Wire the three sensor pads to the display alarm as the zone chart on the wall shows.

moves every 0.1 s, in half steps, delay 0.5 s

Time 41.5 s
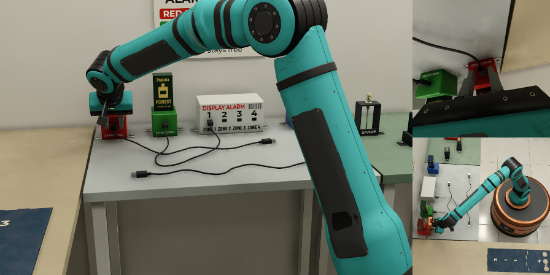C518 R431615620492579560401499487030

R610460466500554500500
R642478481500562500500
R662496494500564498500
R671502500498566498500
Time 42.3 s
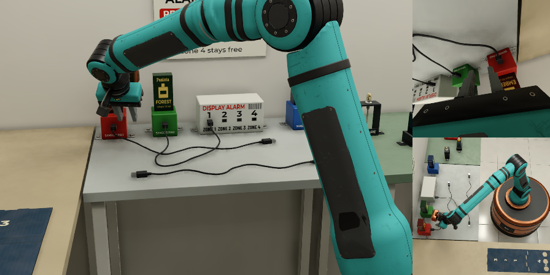C518 R446607613510579560402499517030

R672504499500564500500
R670506500499564499500
R670506499499564499500
R665504498498564499500
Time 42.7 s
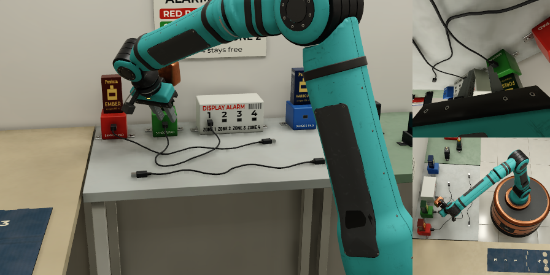C518 R474608613531580552415499552030

R655502498500558500500
R638502499500552500500
R610502500498542499500
R582502499499532497500
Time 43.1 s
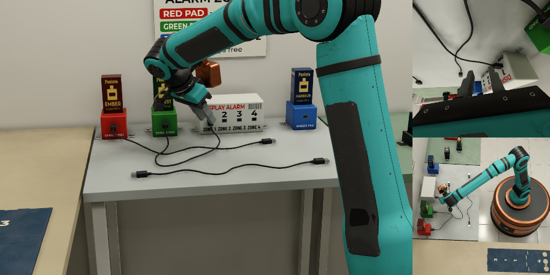C518 R502609613547580537439499579033

R548502498
R523500499500508498500
hold
hold
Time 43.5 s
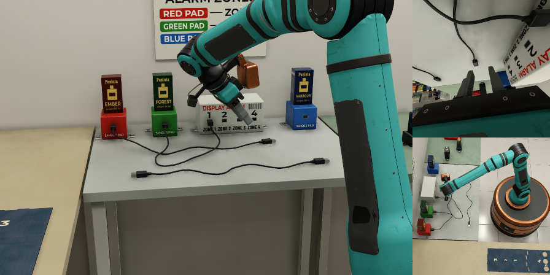C518 R527610613557580519469499595033

hold
hold
R503510496500496500500
R503524496500490502500
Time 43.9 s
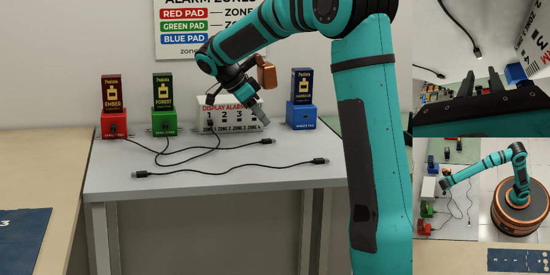C518 R537610613559580510482500598033

R505544497500486502500
R504552499500486500500
R502554498500490500500
R500548498
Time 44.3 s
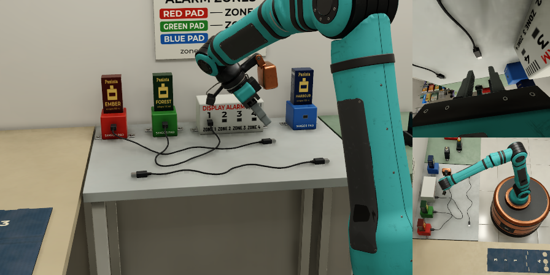C518 R538610613560580510483500599033

R500534498
R501522498
hold
hold
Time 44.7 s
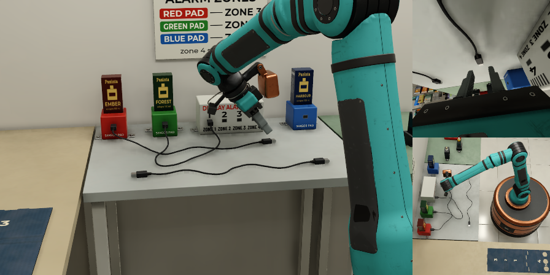C518 R539618613558580514476500597033

hold
R501498498500500500467
hold
hold
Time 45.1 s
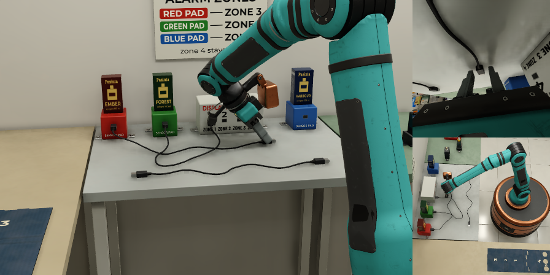C518 R538624613558580515475500597033

hold
hold
hold
R501480498500496500500
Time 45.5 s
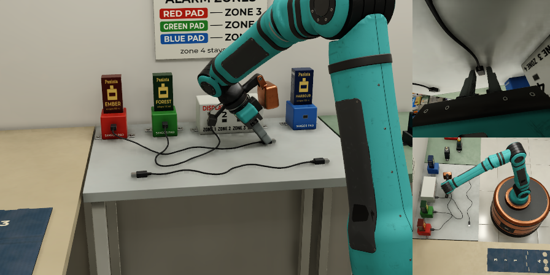C518 R538624613558580515475500597016

R500460500500490500500
R496440499502474501500
R490434499502460501500
R481444500502444501500
R476458501500434500500
R472474502500430500500
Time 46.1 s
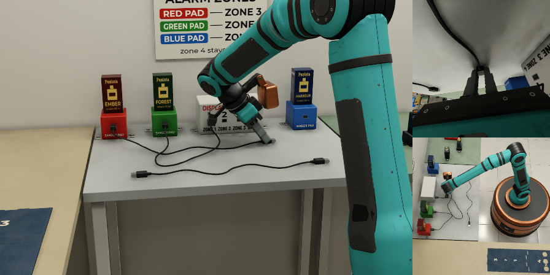C518 R538624613558580515474501597015

R472482504500428500500
R470492502502428501500
R470496502501428501500
R471500503501428502500
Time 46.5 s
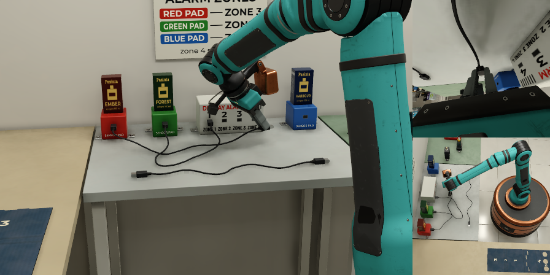C518 R536613613553580529452500588015

R470502506501428502500
R470504512501426502500
R472510516501428502500
R475510522501434502500
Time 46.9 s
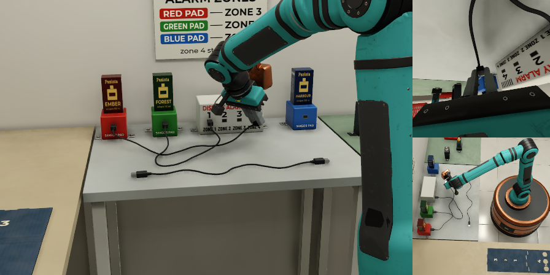C518 R532611614537580547421501561015

R479514528500444502500
R483516532500458502500
R488516532500472500500
hold
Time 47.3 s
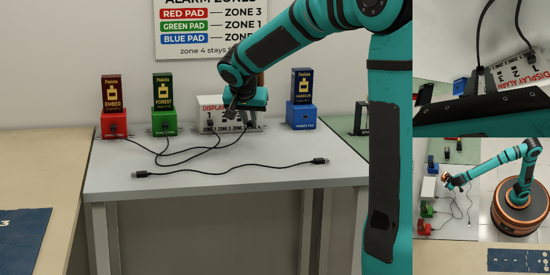C518 R527612615518580557404500529015

R497504510
hold
hold
R499496508502500500500
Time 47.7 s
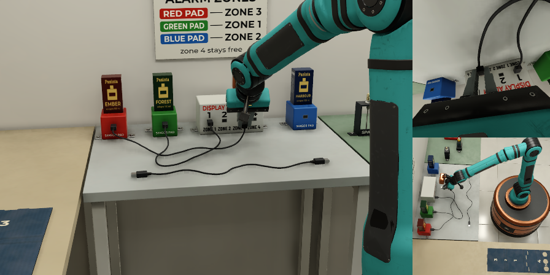C518 R523614619497580560400500495015

R498494518504500500500
R497494528
R497496530
R497496528
R497498524
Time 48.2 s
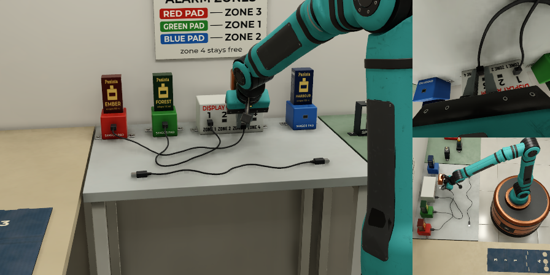C518 R522616622493580559401500488015

R498498520
R500496518
R500496516502500500500
R498498518
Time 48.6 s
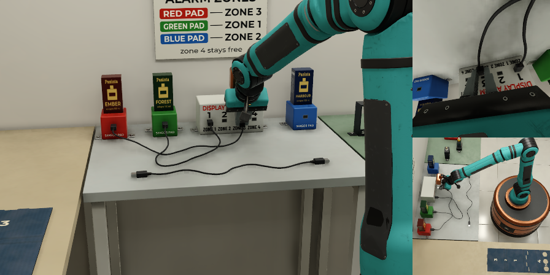C518 R521615626493579561401500488015

R498498518506500501500
R498498520
hold
hold
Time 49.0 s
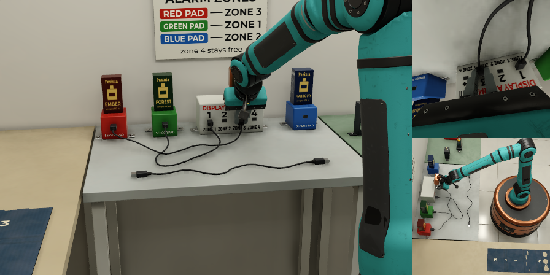C518 R521615630493579560401500489015

R500498504504498502500
R500498498502498502500
R500498496
R500498496500500500500
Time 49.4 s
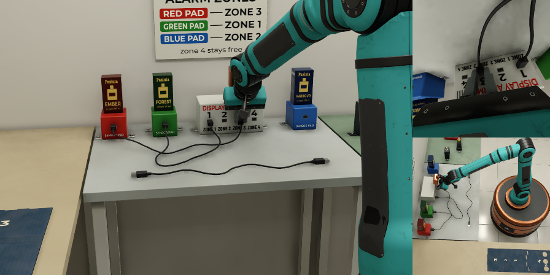C518 R521615631493579561401500489015

hold
hold
hold
R500498496500500500515
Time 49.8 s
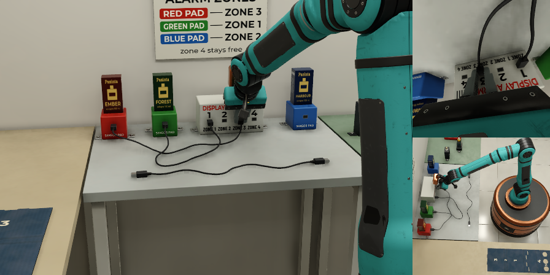C518 R521615632492579561401500488015

hold
hold
hold
R500494496
R502482486500494500500
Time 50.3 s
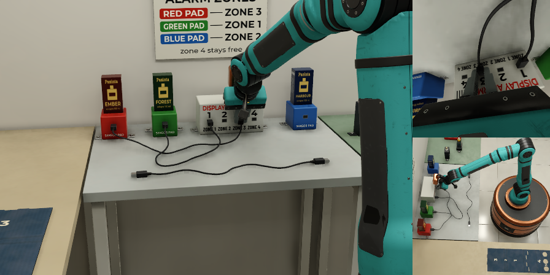C518 R521615632493579561401500488015

R499468472500486500500
R491454446500472500500
R473448423500458500500
R447462403500446500500
R424478394500436502500
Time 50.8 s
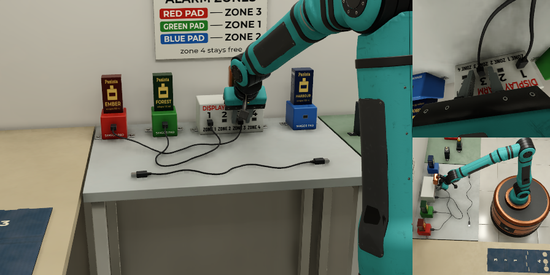C518 R521615631493579561401500488030

R407496388497432501500
R399502389497430501500
R396504388497430501500
R396504387499430502500
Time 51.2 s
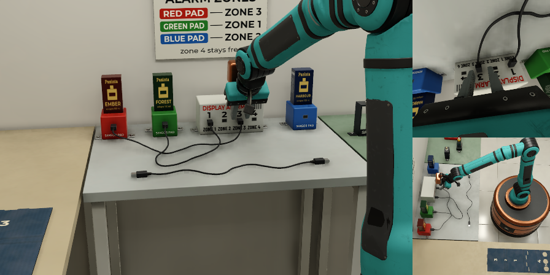C518 R520610624485579559403500475030

R397504387499430502500
R398504385499430501503
R395504386498430501500
R397506387498430501500
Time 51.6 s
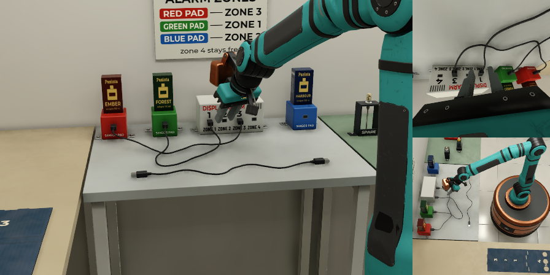C518 R508607609467579551416500446030

R398506387498432501500
R399506388498432501500
R406504395498436501500
R415504405498442500500
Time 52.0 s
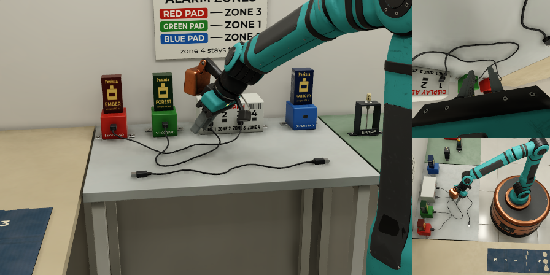C518 R489608588449580532447500415031

R432502425498452500500
R451502443498464500500
R471500466
hold
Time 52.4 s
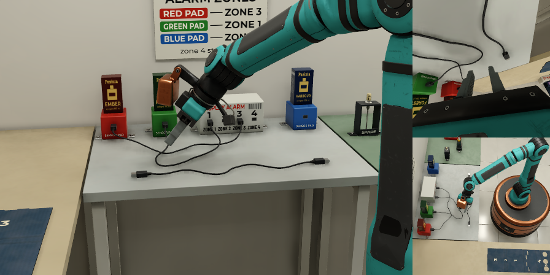C518 R472610570441580510484500401033

hold
hold
R502498500
hold
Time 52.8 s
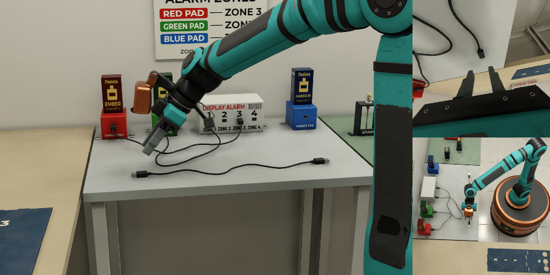C518 R460610557440580494511500401033

R502504500
R502516502
R501534504502502500500
R503550507
R503556505
R501552504
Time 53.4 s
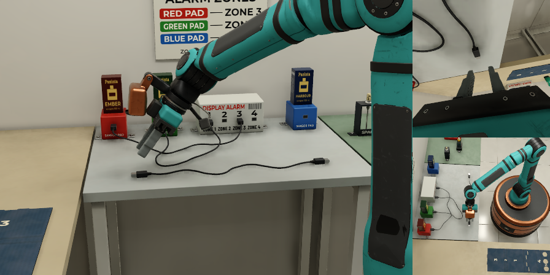C518 R458610554441580489517499401033

R502540502
R502528500
R502516498
hold
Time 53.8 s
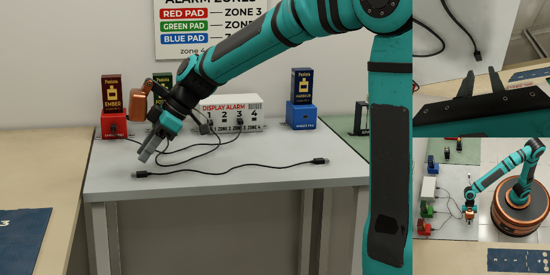C518 R458615555441580490516500401033

hold
hold
R502496498500500500467
hold
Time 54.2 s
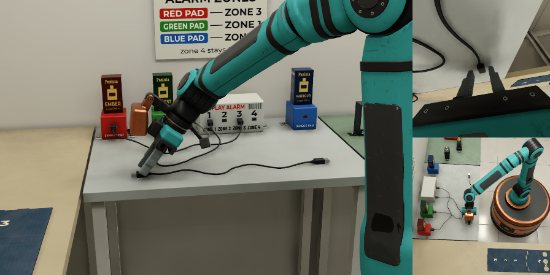C518 R458623556441580491516500401033

hold
hold
hold
hold
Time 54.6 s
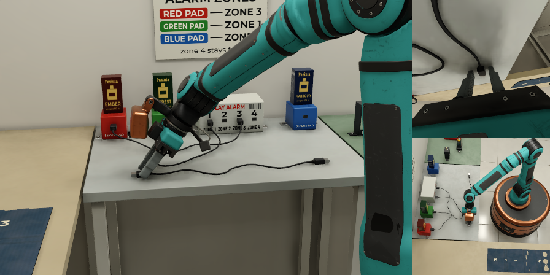C518 R458624556441580491516500401033

R500480500500504500500
R502462500500510500500
R511436510500520500500
R525424522500532500500
R547434546502546500500
R564454564502556500500
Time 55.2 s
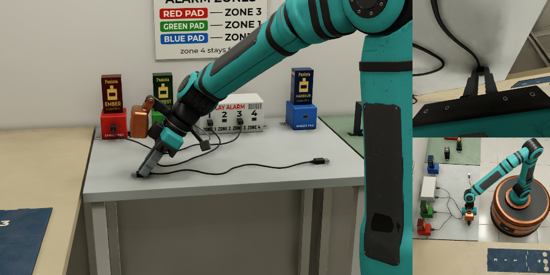C518 R458624556441580490516500401015

R576476580502562500500
R581490585500566500500
R585498589500566500500
R586502588502566499500
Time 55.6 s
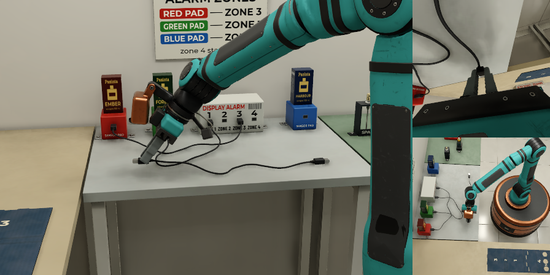C518 R460615558440580498504500400015

R587502589502566499500
R585500587502566499500
R587500588502566499500
R586500588502566499500
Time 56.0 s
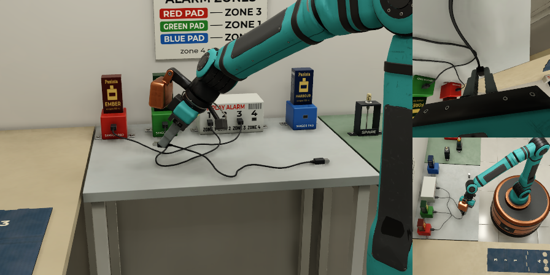C518 R472610571443580518469499405015

R586500589501566499500
R586500589501566499500
R584502591501564498500
R583506591501564498500
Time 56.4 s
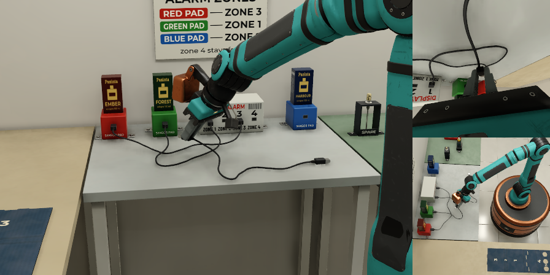C518 R484611584452580536440499420015

R567512591503558499500
R550518588503548499500
R527522572502534499500
R513518554500522498500
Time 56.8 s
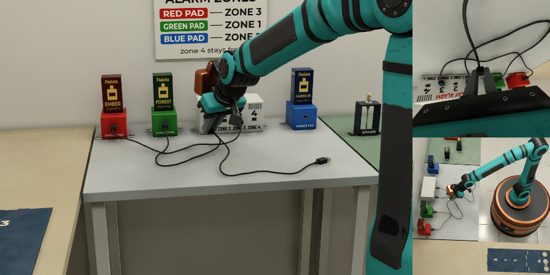C518 R500611600471580552412499452015

R504512527
hold
hold
hold
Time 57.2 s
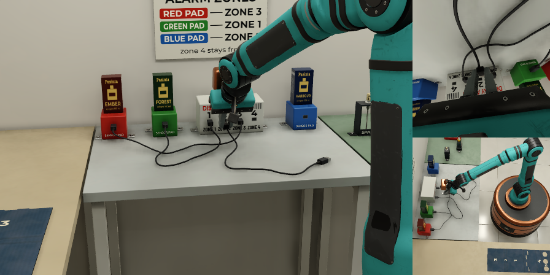C518 R510613615488580559402499481015

hold
R499496510
R500496520502500500500
R498496530
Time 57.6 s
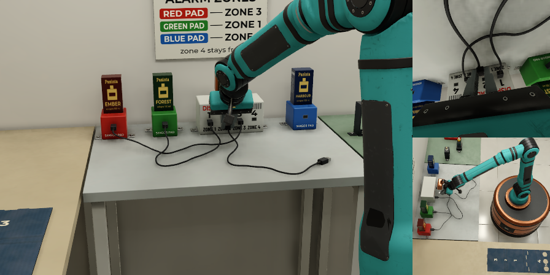C518 R511616620493580560401500488015

R498498530
R497496528
R497496524
R498498520
R498498518
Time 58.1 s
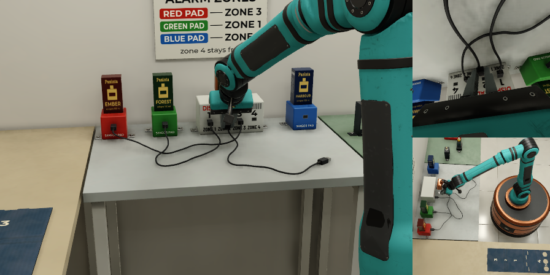C518 R511616622493580560401500488015

R498498516
R498498518502500500500
R498500518504500500500
R498500520506500503500
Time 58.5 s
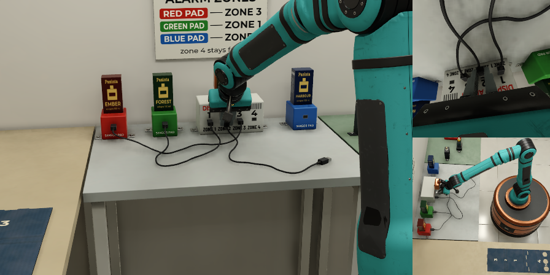C518 R510616627493580560401500488015

hold
hold
R500498504502500500500
R500498496500500500500
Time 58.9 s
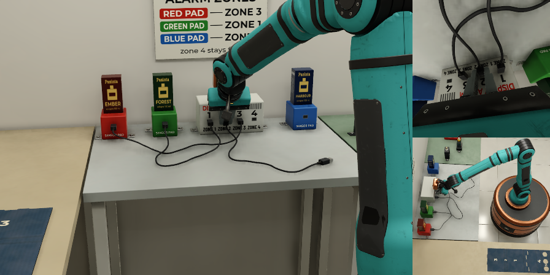C518 R510615629493580560401500489015

hold
hold
hold
R502498496500500500515
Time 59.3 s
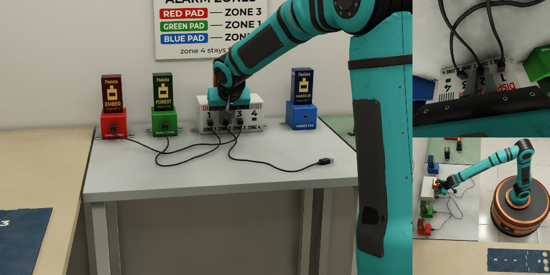C518 R510615630493579561401500489015

hold
hold
hold
R500494496
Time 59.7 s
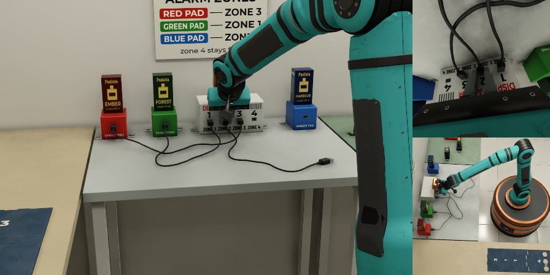C518 R510615630493579561401500489015

R504484486500504500500
R507468473500512500500
R524454448500526500500
R541450430500540500500
R569462414500552500500
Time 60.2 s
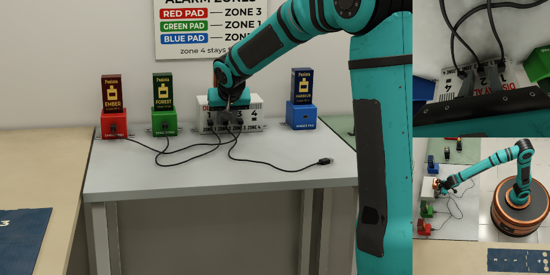C518 R510616630493579560401500488030

R590478410500560500500
R607494409498566500500
R611502411498568500500
R615506410498570501500
